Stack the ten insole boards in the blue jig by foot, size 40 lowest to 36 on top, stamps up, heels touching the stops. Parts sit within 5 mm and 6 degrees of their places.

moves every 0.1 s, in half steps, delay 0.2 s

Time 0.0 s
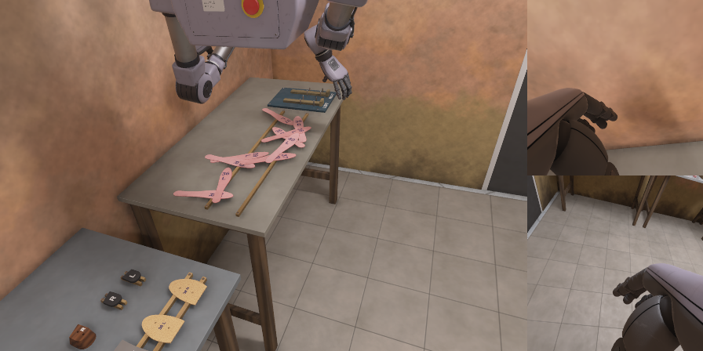C536 R560652606500592538571527434096t515488623i526605624m505606625r484606622l460602603e543576526 L430620607501597524600500498096t515512623i526395624m505394625r484394622l460398603e437607523

hold
R503500499
R511504497502502497500
R528512496506502490500
R546520490509504485500
R567524482513504478500
R584524476517506471500
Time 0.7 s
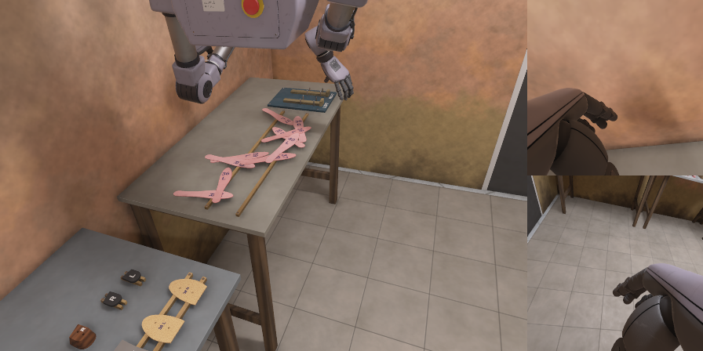C536 R562653606504592540571526434096t515488623i526605624m505606625r484606622l460602603e543578525 L430620607500597524600500498096t515512623i526395624m505394625r484394622l460398603e437607523

R599526464522504464500
R609520454523502458500
R616512439523500453500
R619498429525496447500
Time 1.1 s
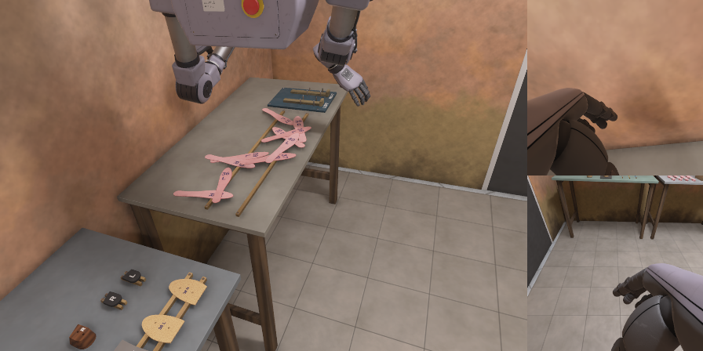C536 R580658601522584550573520435096t515488623i526605624m505606625r484606622l460602603e544587516 L430620607501597524600500498096t515512623i526395624m505394625r484394622l460398603e437607523

R614482419523488442500
R606462409522480436500
R584436415519468434500
R559412426513456428500
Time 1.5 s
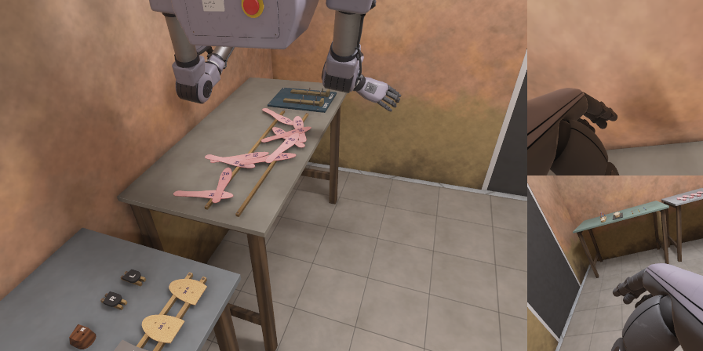C536 R605657588547561564580502440096t515488623i526605624m505606625r484606622l460602603e544600497 L430620607501597524600500498096t515512623i526395624m505394625r484394622l460398603e437607523

R525396447503446429500
R491390469493438430500
R463396485482436433500
R444414492472436434500
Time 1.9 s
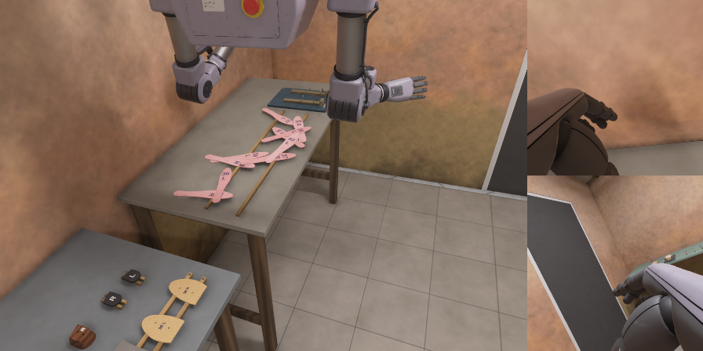C536 R617636573544530585586460470096t515488623i526605624m505606625r484606622l460602603e543609466 L430620607501597524600500498096t515512623i526395624m505394625r484394622l460398603e437607523

R436434490463442438500
R436454482454448440500
R444470473450456444500
R455482466448464450500
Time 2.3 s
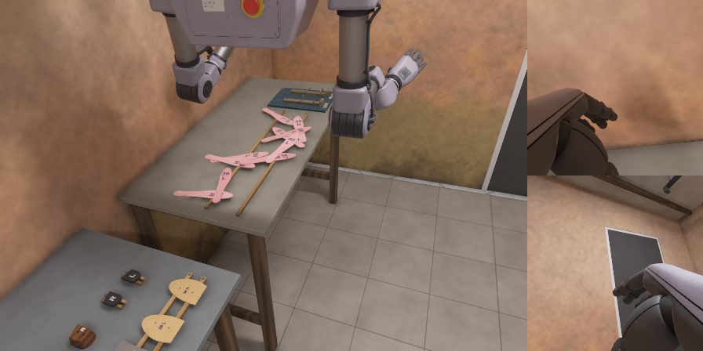C536 R605621571519537591562424518096t515488623i526605624m505606625r484606622l460602603e543609451 L430620607501597524600500498096t515512623i526395624m505394625r484394622l460398603e437607523

R466490459448472455500
R480498451452480460500
R490502450458488465500
R499502451462492470500
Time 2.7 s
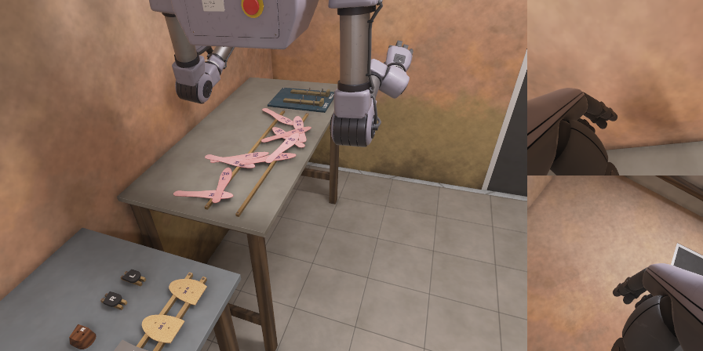C536 R597619564515560578529422555096t515488623i526605624m505606625r484606622l460602603e542608443 L430620607501597524600500498096t515512623i526395624m505394625r484394622l460398603e437607523

R503500455466496475500
R505498461473500479500
R505498473483500485500
R504498481489500491500
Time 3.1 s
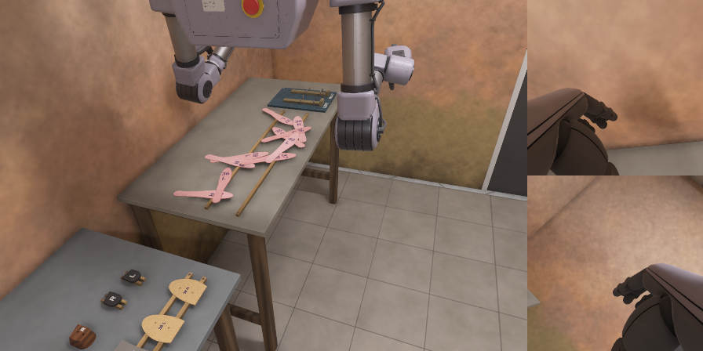C536 R596620552528577558508438578096t515488623i526605624m505606625r484606622l460602603e542606435 L430620607501597524600500498096t515512623i526395624m505394625r484394622l460398603e437607523

hold
hold
hold
R500500500
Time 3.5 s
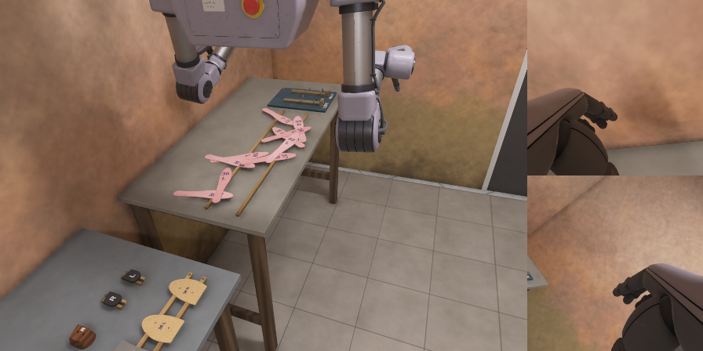C536 R597620548532579553505443582096t515488623i526605624m505606625r484606622l460602603e542605433 L430620607501597524600500498096t515512623i526395624m505394625r484394622l460398603e437607523

hold
Rm500497500
Rm500480498r501487501l501497502
Rm500453483r503461494l505476506
Ri500499500m500444459r505439468l512445493
Rm500460454r504449450l512440464
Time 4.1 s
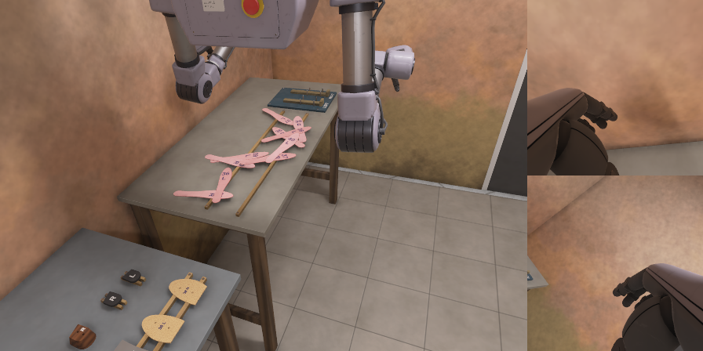C536 R597620548532579553505443582091t515488623i526605624m505583622r485590622l462595606e542605433 L430620607500597524600500498096t515512623i526395624m505394625r484394622l460398603e437607523

Rm500484467r501475452l507462452
Rr500495473l501490465
Rm500499495r500500491l500500488
Rt500501500i500498501r500500498l500501496
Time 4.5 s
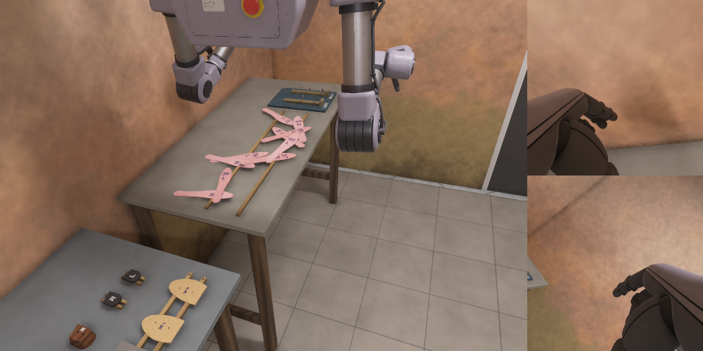C536 R597620548532579553505443582071t515488623i526604624m505544577r489540571l473536568e542605433 L430620607500597524600500498096t515512623i526395624m505394625r484394622l460398603e437607523

R501504498500502500500t500504501i499492501m500500499 L499496495504502500500
R501508494501504503500t500507501i499488501 L499490486509502501500
R502514489501506503500t500509501i499487500l500500499 L498480468515504502500
R504516489501508503500t500510501i499489495 L496470456524506503500
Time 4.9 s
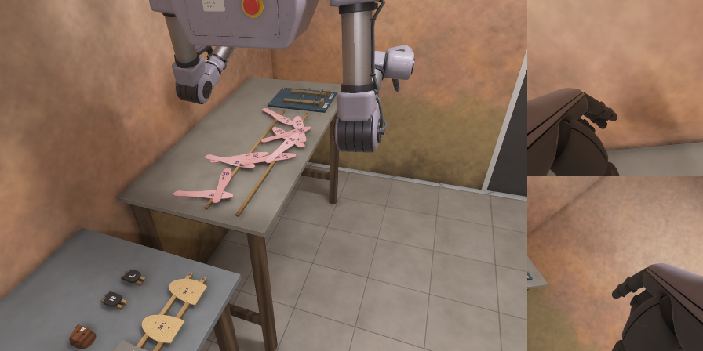C536 R597620548532579553506443582063t515492624i525596626m505544574r489540567l473538560e542605433 L430619605500596527600500497096t515512623i526395624m505394625r484394622l460398603e437607520

R504520486502510504500t500510498i499490491 L494466448529508501500
R505524484502510504500t500511493i499490487 L496464444532510501500
R505524484502510504500t500511488i500497493 L495462443532510501500
R505520487502510504500t500508489i500497494 L495466446529508501500
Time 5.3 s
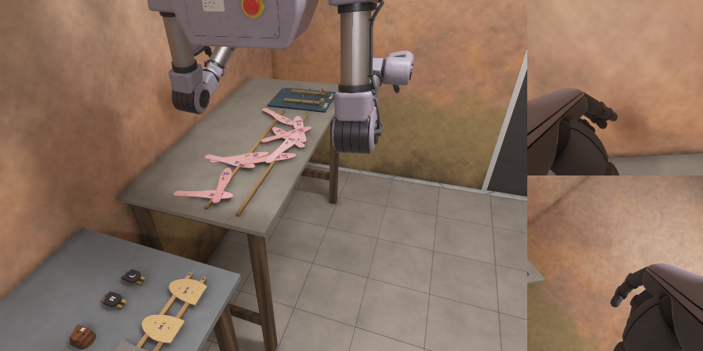C536 R598624545533579552512442581045t515503624i524583619m505544574r489540567l473537560e540605432 L430613598501591542600502493096t515512623i526395624m505394625r484394622l460398603e436609509

R503516490502508504500 L495472457525506501500
R502512492501506503500t500501499i500499499 L497480470519506500500
R500508496502504501500t500506500i499494498m500500499r500500498l500500499 L498488485512504500500
Rt500502497i500500499m500500501r500500499l500501500
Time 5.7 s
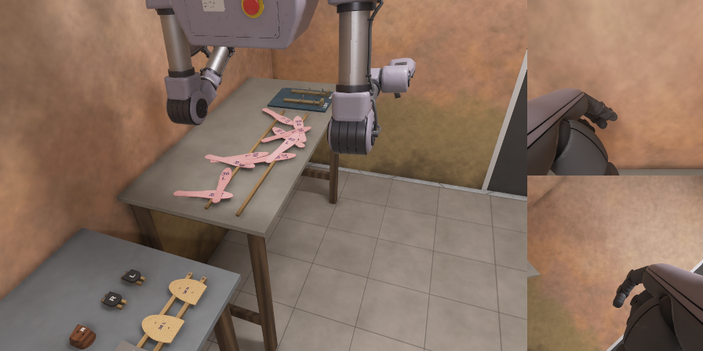C536 R599628543534579551519441579033t515513612i524578611m505544574r489540567l473537560e538604430 L429605587504580560599505487096t515512623i526395624m505394625r484394622l460398603e437607485

Rt500504499i500497499m500500499l500500499
Rt500499497i500502500m500499500l500500501
Rt500498499i500502500m500500501r500500501
R500504500t500498499m500500501 L501504498
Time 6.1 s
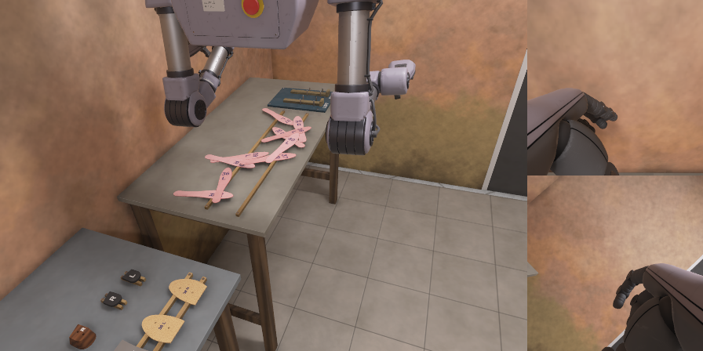C536 R599629542535579551520441578028t516517611i524576610m505543574r489540565l473538559e537604430 L429605587504579561599506487096t515512623i526395624m505394625r484394622l460398603e437607483

R500514500e500514500 L501514498e503514499
R500528500e500530500 L500528500e502530501
R500540500e500542500 L500542500e499542502
R500548500e499544502 L500550500e498542496
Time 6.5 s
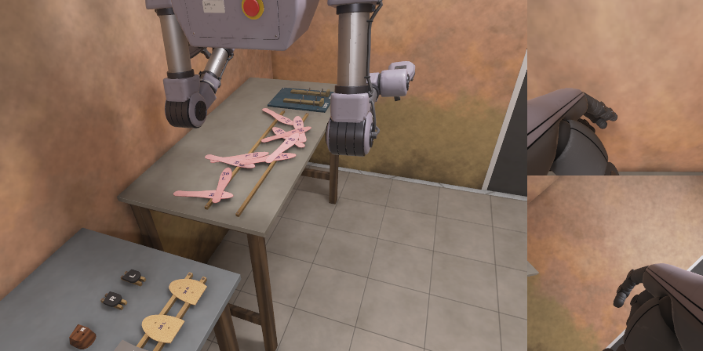C536 R599632542535579551520441578031t515515609i524578610m505543575r489540566l473538560e537607430 L429608587504579561599505487096t515512623i526395624m505394625r484394622l460398603e437610483

R500554500e499544502 L500554500e498542496
R500548500e499542502 L500546500e498542499
R500544500e500542500 L500542500e500542500
R500540500e500542500 L500542500e500542500
